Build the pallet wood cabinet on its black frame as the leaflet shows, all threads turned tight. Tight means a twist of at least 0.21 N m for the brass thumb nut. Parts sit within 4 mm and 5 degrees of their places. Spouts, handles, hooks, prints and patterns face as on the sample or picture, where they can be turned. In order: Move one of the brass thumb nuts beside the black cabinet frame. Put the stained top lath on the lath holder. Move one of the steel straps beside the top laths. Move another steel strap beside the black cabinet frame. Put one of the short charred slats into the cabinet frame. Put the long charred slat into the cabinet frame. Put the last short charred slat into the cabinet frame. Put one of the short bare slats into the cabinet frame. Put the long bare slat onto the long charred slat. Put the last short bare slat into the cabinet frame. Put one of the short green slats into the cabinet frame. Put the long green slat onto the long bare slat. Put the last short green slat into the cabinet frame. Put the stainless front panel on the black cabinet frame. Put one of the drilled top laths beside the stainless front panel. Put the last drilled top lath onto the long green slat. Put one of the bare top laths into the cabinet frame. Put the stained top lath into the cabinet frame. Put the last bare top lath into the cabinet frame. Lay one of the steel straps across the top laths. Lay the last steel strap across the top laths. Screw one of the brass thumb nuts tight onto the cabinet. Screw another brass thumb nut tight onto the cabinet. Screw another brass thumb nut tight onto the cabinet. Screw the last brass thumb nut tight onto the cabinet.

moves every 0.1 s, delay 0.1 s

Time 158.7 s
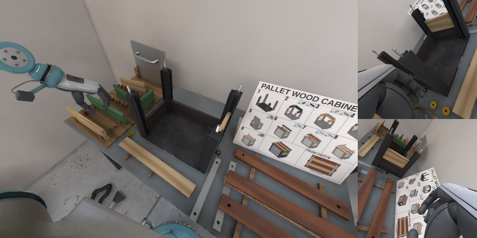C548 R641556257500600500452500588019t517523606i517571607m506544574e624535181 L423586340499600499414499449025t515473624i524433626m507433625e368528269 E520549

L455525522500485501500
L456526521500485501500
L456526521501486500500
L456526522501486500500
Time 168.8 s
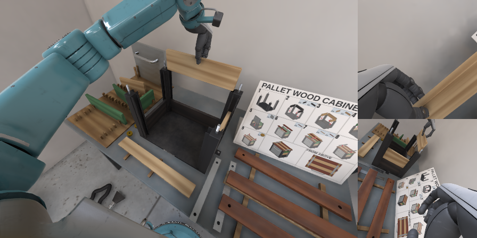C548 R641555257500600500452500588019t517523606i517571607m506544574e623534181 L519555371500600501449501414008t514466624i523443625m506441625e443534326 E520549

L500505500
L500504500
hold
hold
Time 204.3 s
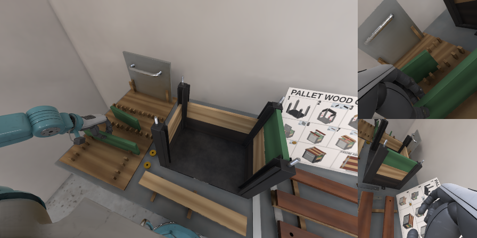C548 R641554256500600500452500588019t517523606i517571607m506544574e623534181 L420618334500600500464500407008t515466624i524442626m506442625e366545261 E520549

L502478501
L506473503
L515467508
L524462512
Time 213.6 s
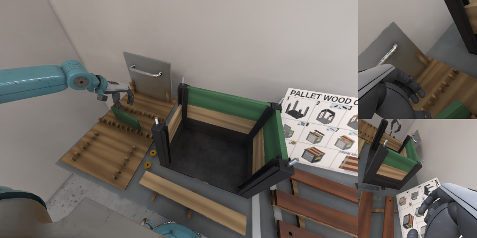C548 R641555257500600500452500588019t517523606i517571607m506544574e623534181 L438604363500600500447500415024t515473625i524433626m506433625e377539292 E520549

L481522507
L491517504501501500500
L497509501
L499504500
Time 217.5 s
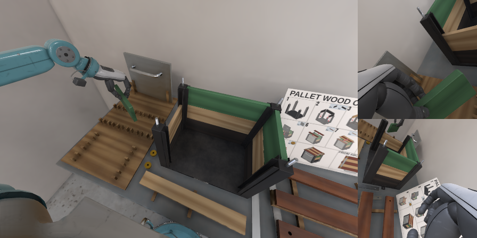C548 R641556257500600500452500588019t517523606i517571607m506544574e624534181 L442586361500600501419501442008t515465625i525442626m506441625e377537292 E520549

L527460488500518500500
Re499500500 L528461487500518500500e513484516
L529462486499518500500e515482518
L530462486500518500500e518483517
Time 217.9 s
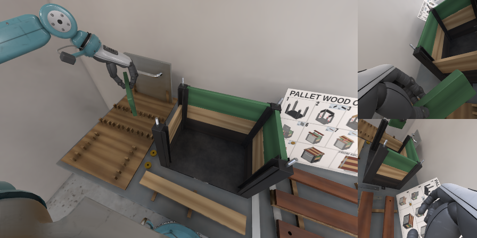C548 R641556257500600500452500588019t517523606i517571607m506544574e624534181 L453569355500600500406500466008t515465625i525442626m506441625e382532298 E520549

L532464486500518500500e520484518
L533466485500518500500e522483518
L536470483499518500500e524481517
L538474481499518500500
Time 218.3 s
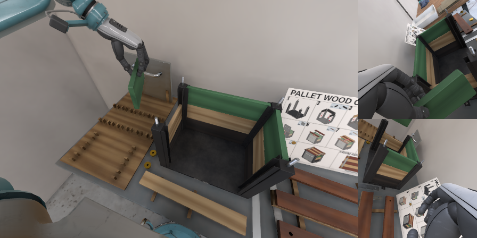C548 R641555257500600500452500588019t517523606i517571607m506544574e623534181 L466552348500600500400500493008t515465625i525442626m506441625e390524305 E520549

L539482482500518500500
L539491483500518500500
L536502484500517500500
L531513485500515499500
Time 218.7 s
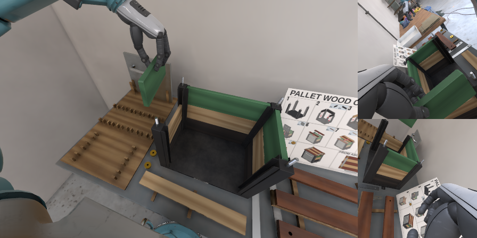C548 R641555257500600500452500588019t517523606i517571607m506544574e623534181 L483545340499600500402499520008t515465625i525442626m506441625e403518313 E520549

L523519489500511499500e515504509
L512520494500506500500e507505505
L505516498500502500500e501505502
Le499502500
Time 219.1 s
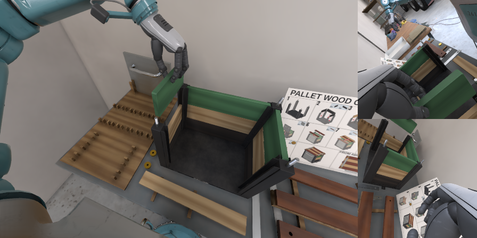C548 R641555257500600500452500588019t517523606i517571607m506544574e623534181 L493551335500600500407500536008t515465625i525442626m506441625e410519317 E520549

L500502500t503481493i497511496
hold
hold
L499499500
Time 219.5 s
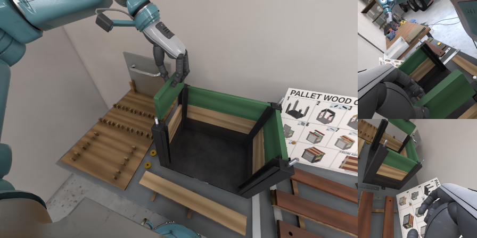C548 R641555257500600500452500588019t517523606i517571607m506544574e623534181 L493554335500600500407500536008t515465625i524442626m506441625e410520317 E520549

hold
hold
hold
L500500500499498499500
L499501499499497498500
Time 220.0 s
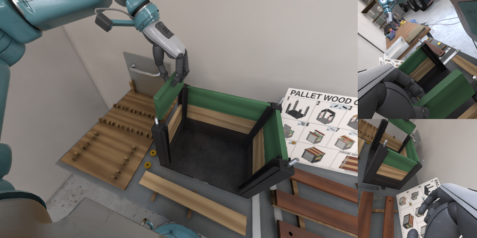C548 R641555257500600500452500588019t517523606i517571607m506544574e623534181 L493553335500600500407500536008t515465625i524442626m506441625e409520317 E520549

L499503499
L500505500
L500506500
L500506500
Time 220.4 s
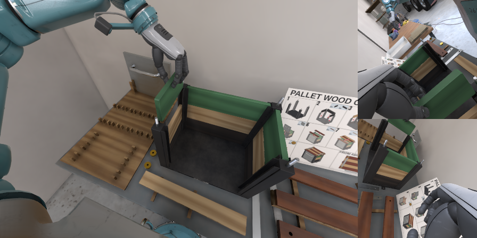C548 R641555257500600500452500588019t517523606i517571607m506544574e623534181 L493555335502600499406502534008t515465625i524442626m506441625e408521317 E520549

L500505500
hold
hold
hold
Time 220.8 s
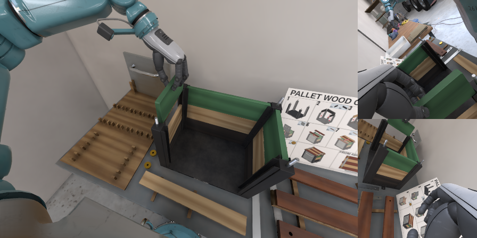C548 R641555257500600500452500588019t517523606i517571607m506544574e623534181 L493557335502600499406502534008t515465625i524442626m506441625e408522317 E520549

L500510500
L500521500
L499531500
L499536500e495513500
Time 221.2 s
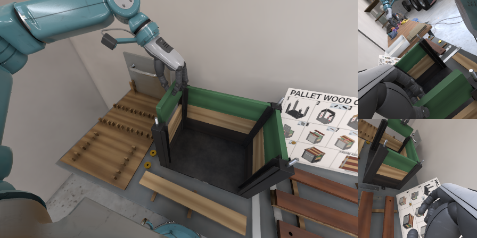C548 R641555257500600500452500588019t517523606i517571607m506544574e623534181 L493563335502600499406502534008t515465625i524442626m506441625e407524317 E520549

L500531499e497509500
L501521499
L500513500
L500510500
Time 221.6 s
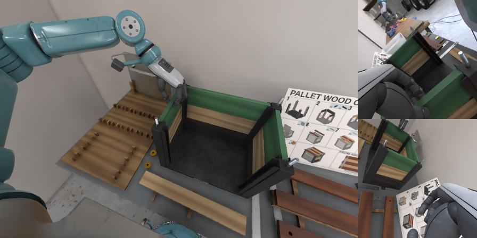C548 R641555257500600500452500588019t517523606i517571607m506544574e623534181 L493575335502600499406502534008t515465625i524442626m506441625e406528317 E520549

hold
L500501500
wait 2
Lt501490497i499506498m500504498
L500500500t500501500i500501500m500501500
Li500499500m500499500
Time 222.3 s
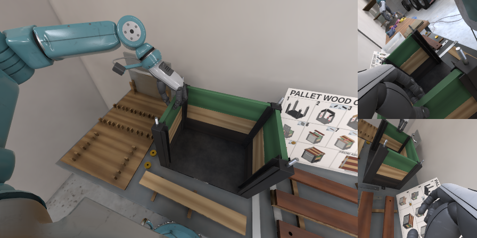C548 R641555257500600500452500588019t517523606i517571607m506544574e623534181 L493576335502600499406502534009t515466625i524442626m506441625e406530318 E520549

Lt500501500i500498500m500498500
Lt500501500i500497500m500497500
Lt500502500i500497500m500497500
Lt500505500i500494500m500495500
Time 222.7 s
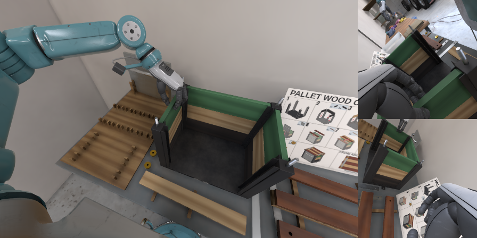C548 R641555257500600500452500588019t517523606i517571607m506544574e623534181 L493576335502600499406502534014t515468625i524439626m506438625e406530318 E520549

Lt500504500i500496500m500497500
hold
L500498500m500499500
L500492500t501502500i500498500m500498500
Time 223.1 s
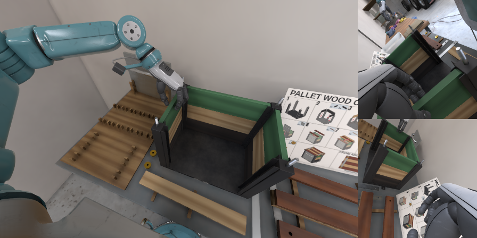C548 R641555257500600500452500588019t517523606i517571607m506544574e623534181 L493576335502600499406502534022t514472625i524435626m506435625e406530318 E520549

L498483501500499500500
L493475504500494500500
L486470508500489500500
L479472511500486500500e483489488
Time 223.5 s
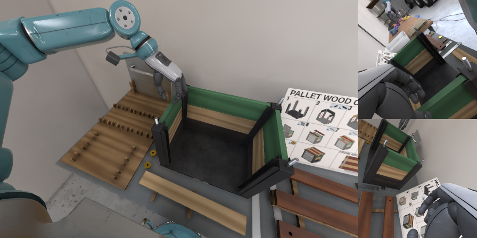C548 R641555257500600500452500588019t517523606i517571607m506544574e623534181 L491568336502600499404502528026t515474625i524433626m506433626e405527317 E520549

L473475515500483500500e480491485
L467481518499482500500e478496483
L462485521500482500500e478500483
L460491523500483501500e480503484
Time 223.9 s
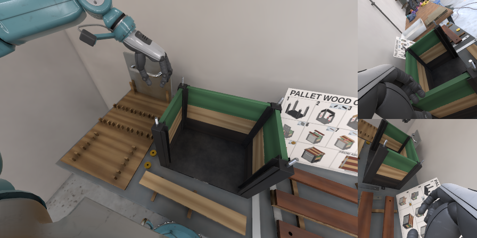C548 R641555257500600500452500588019t517523606i517571607m506544574e623534181 L479558343502600499400502504026t515474625i524433626m506433626e396524311 E520549

L459496524500483501500e481505484
L459501524500482501500e482506484
L459505524500482501500e484507485
L462510522500482500500e486508487
